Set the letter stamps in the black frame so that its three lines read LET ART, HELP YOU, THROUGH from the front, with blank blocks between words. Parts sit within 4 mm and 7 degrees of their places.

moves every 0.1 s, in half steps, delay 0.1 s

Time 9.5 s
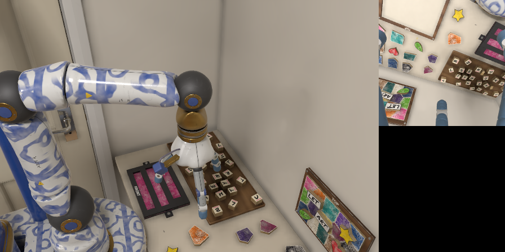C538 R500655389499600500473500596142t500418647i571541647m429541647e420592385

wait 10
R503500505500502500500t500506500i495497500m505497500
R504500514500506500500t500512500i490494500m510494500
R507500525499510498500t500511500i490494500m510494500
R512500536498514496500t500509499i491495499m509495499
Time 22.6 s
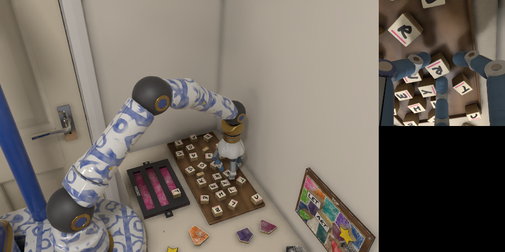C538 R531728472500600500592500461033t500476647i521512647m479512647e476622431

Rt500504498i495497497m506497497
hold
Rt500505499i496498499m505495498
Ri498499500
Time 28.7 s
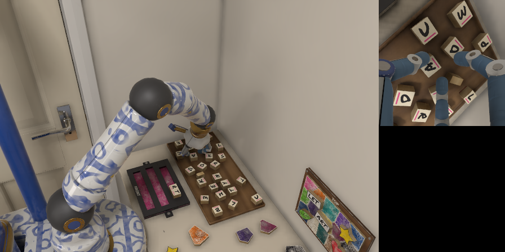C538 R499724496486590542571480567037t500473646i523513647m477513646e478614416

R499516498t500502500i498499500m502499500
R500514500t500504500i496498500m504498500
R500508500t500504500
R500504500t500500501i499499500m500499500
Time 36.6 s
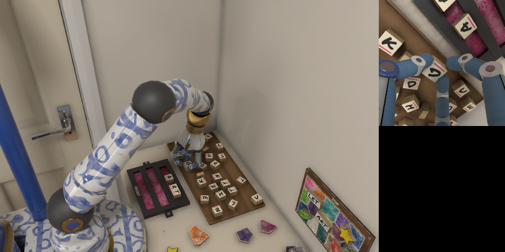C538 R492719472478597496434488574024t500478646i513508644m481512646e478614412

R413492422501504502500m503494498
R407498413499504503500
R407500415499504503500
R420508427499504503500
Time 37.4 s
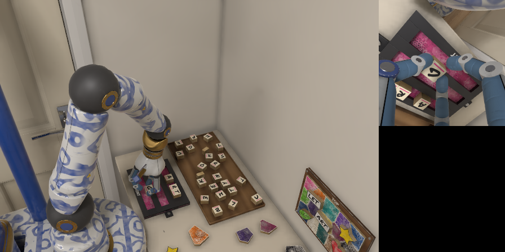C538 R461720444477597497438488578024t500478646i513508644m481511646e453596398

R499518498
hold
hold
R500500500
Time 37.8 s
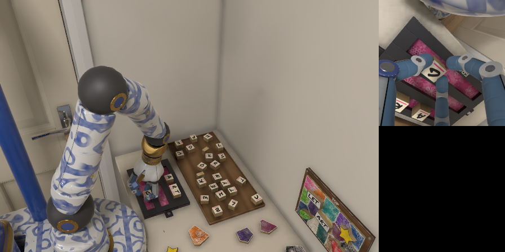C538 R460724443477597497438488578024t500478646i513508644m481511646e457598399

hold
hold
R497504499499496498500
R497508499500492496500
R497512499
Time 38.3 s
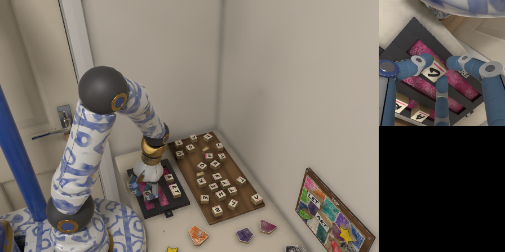C538 R460725443478597496437489577024t500478646i513508644m481511646e457598400

R499514498
R500512500
R500506500t500503499m503496499
R500504500t500501500m501499500
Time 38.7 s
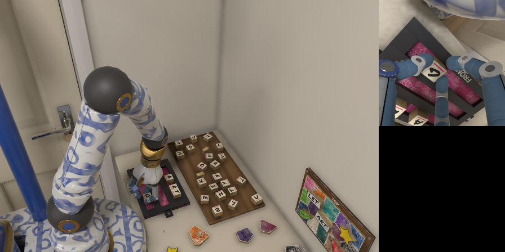C538 R460727443479598496435489576024t500478646i513508644m481511646e459599401

Rt500499500m499500500
Rt500498500i501501500m499500500
Rt500498500i502501500m498501500
Rt500498500i503502500m497501500
Rt500497500i504502501m496502500
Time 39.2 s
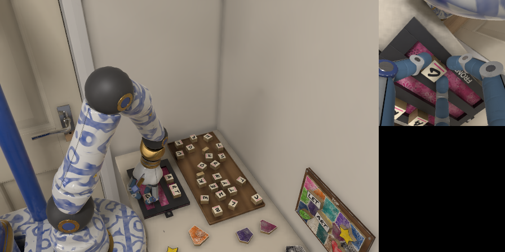C538 R460728443479598496435489576027t500476647i514508644m479513647e459599401

Ri506503501m498501500
Rt500498500i506504502
R499498498i506503502
R499492498i504502501
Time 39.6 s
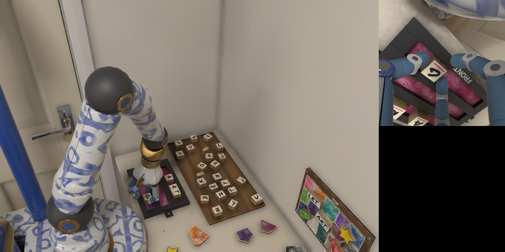C538 R460728443479598496435489576035t500473647i520511645m476514647e459599401

R501486502
R504478505498502501500
R511476515497506499500t500501500
R527478534498516496500m500499500
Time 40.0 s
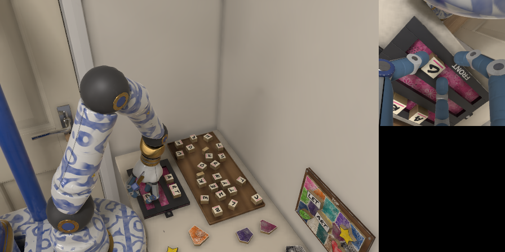C538 R460725443479598496436489576038t500473647i523513646m476514647e457598400

R547482558497526495500
R566490580494536492500
R577498594493542490500
R580502602495546489500
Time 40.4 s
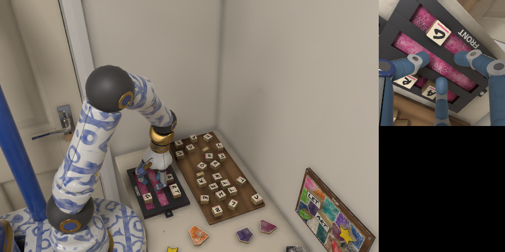C538 R469721455482598496450494587038t500473647i524513646m476513647e461600405

R583502602496546486500
R583500602498546486500
R584502604499546487500
R584506604500548487500
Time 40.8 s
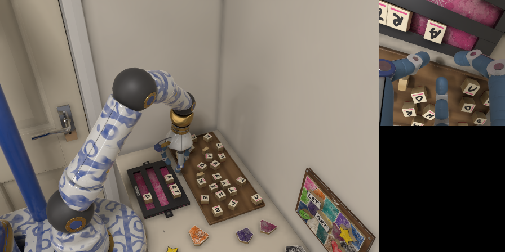C538 R487721477489599497481501598038t500474647i524513646m476513647e470610419

R580510600500546487500
R570510589501540488500
R554510569502532490500
R536510543503520492500
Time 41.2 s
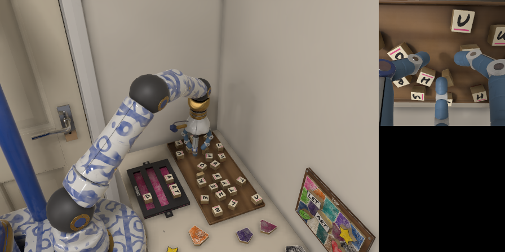C538 R506723500496600498517503598038t500474647i524513646m476513647e475626437

R519506522503510496500
R506502508
hold
R500500500
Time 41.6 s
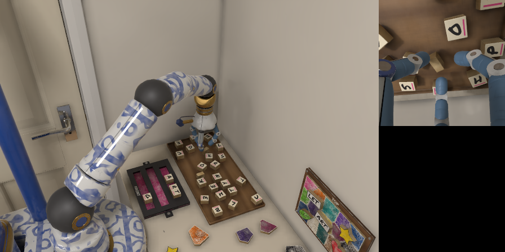C538 R509724504498600499524502597038t500474647i524513646m476513647e476629439

hold
R502502499501500497500
R500506500
R499512503501502497500
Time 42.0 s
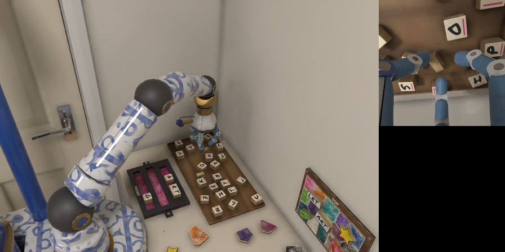C538 R510725504499600499524501597038t500474647i524513646m476513647e476629439

R501516502
R500516500t500505500i497498501m504498500
R500512500m505498500
R500508500i496498500m505498500
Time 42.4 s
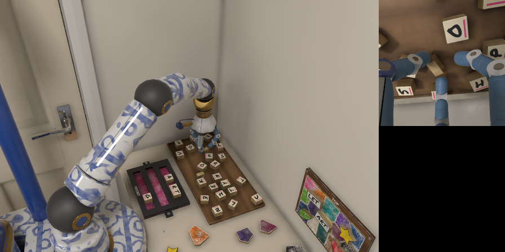C538 R510728504500600500525500597036t500475647i523513646m477513647e476630440

Rt500502499m503499499
Rt500504498i495497497m505496497
hold
Rt500505498i495498498m504495498
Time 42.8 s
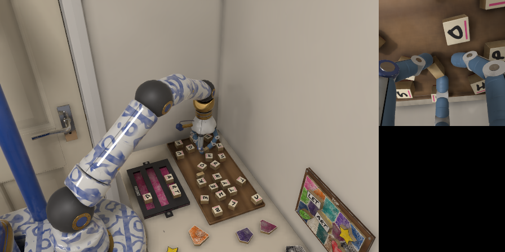C538 R510729504500600500525500597028t500478646i519511646m481512646e476630440

hold
hold
R500488500t500504499
R498476501
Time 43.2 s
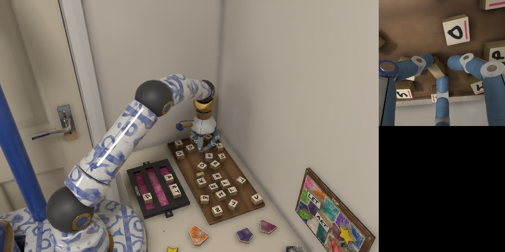C538 R510729504500600500525500597024t500479646i514509644m481512646e476630440

R496464497
R491456491500502500500
R475458474501510502500
R454466458501518502500
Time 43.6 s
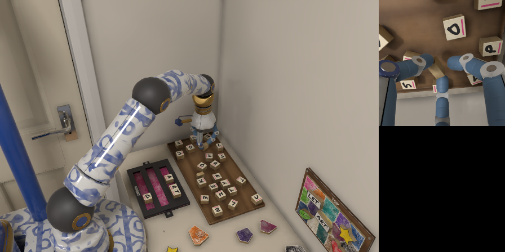C538 R509722504500600500526500597024t500479646i514509644m481512646e474626438

R432480439501524502500
R414492425499530503500
R406498416499534503500
R407500415499534503500m503494498
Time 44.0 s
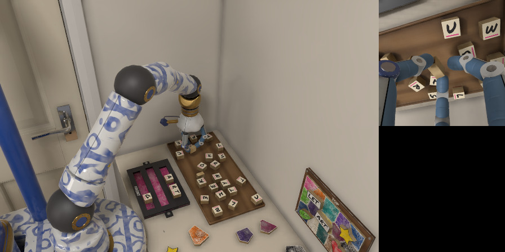C538 R492717489499600501545499589024t500479646i514509644m481512646e462608425

R420508427499528503500
R436518444497522504500
R462526465496514502500
R482528484498508501500
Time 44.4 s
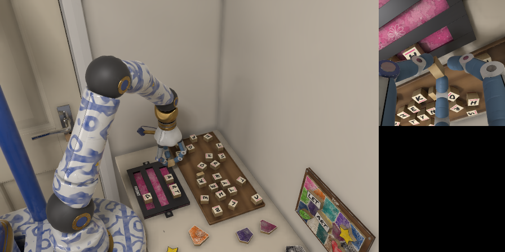C538 R478719476499600501560500580024t500479646i514509644m481511646e454602420

R493524494
R499518498
hold
hold
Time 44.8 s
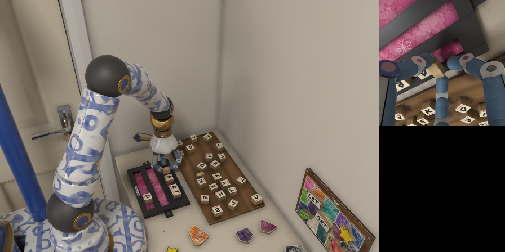C538 R475724473499600500563501578024t500479646i514509644m481511646e454603421

hold
R500504496
R501508493498498501500
R500510496
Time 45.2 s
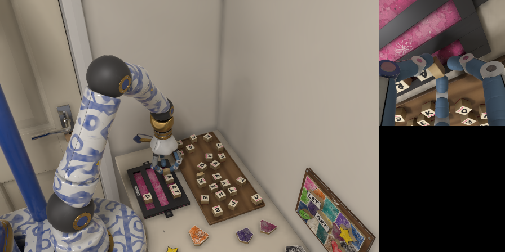C538 R475725473499600500563501578024t500479646i514509644m481511646e455603421

R500512500
R501510497
R504506494
R504502489
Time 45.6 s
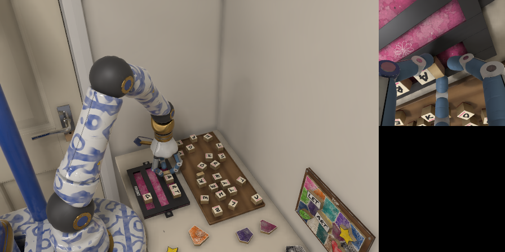C538 R476728472498600499562502578024t500479646i514509644m481511646e456604422

R505500487
R507500486
R508500483
R508500483
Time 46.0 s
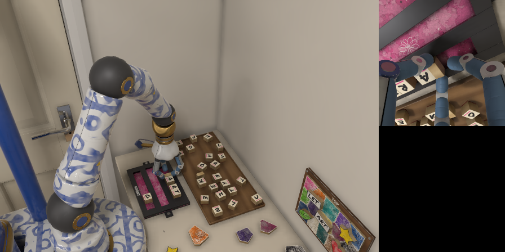C538 R477728469498600499562502578024t500479646i514509644m481511646e456604421

R506500484t500503499m502496499
R504500489t500501500m501498500
R504500494t500499500m499500500
Rt500499500i501501500m499501500
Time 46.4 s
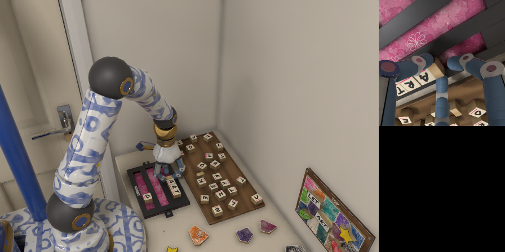C538 R478728467498600499562502578025t500478647i514509644m480512647e456603420

R499502498t500498499i502501500m498501499
Rt500498499i503502500
R500500500t500497500i503502500m498501500
R500498500i504502501
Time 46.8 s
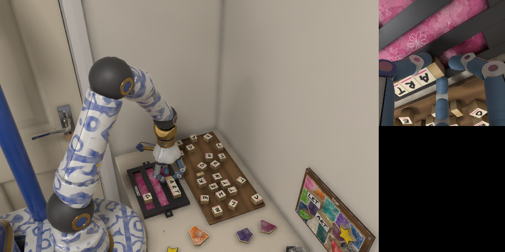C538 R478728466498600499562502578029t500476646i516510644m479513646e456603420

R500492500i505502502
R500484500t500499500m499500500
R504474498500502500500i504502501
R513468499502504499500t500499500i503501501m499500500
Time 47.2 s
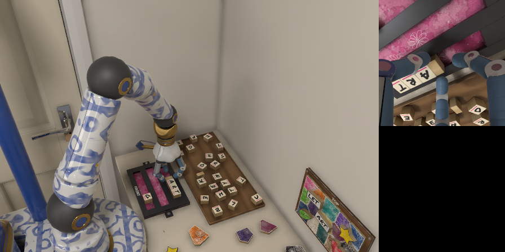C538 R478726466498600499562502578035t500474646i521512646m478513646e456603419

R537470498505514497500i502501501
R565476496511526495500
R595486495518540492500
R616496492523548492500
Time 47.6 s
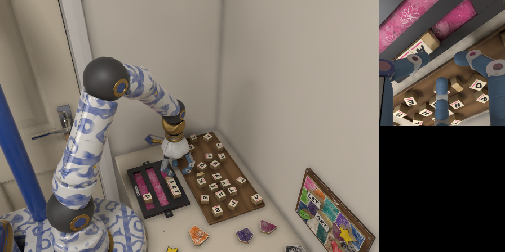C538 R488720466501600505573495568038t500473646i523513647m477513646e455601415

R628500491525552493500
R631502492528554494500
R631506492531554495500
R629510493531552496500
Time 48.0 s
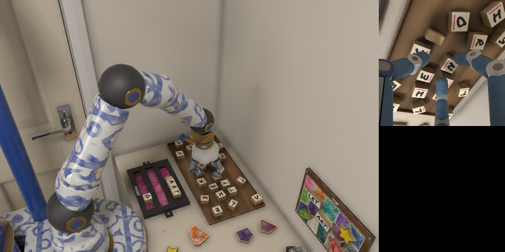C538 R516720465511597522593482533038t500473646i523513647m477513646e463604412

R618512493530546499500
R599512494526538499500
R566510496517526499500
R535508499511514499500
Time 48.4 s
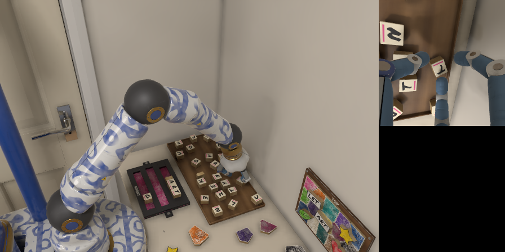C538 R539722464520592535598479499038t500473646i523513647m477513646e476610407

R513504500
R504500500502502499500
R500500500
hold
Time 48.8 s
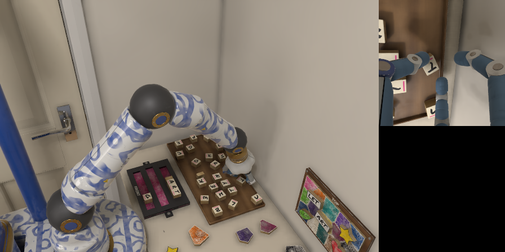C538 R542723464522590537598479494038t500473646i523513647m477513646e479612406

hold
R496506502
R495512503502502499500
R495516503
R497518499t500502500i497499500m502499500
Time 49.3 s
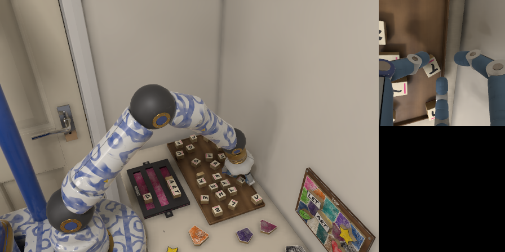C538 R542725465522590537597479493038t500473646i523513647m477513646e480613406

R500514500t500505500i495497500m504498500
R500508500
Rt500501500i499499500m501500500
Rt500503499i495497498m505497498
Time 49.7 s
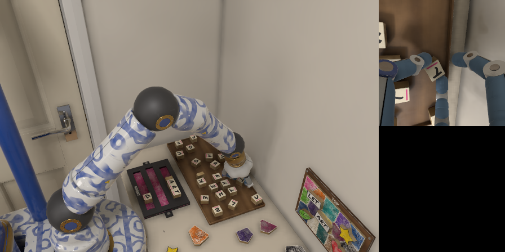C538 R541728465522590538597479493030t500477646i520511647m480512647e481614406

Rm505496498
Rt500504499i495497498m505496498
Rt500504499i497498499
Rt500505498i498499499
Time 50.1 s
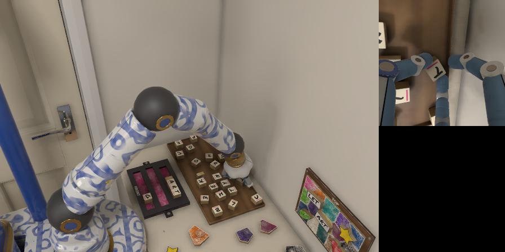C538 R541728465522590538597479493025t500477646i515509645m482512646e481614406

hold
R500490500m503495499
R500478500
R496466500500498500500
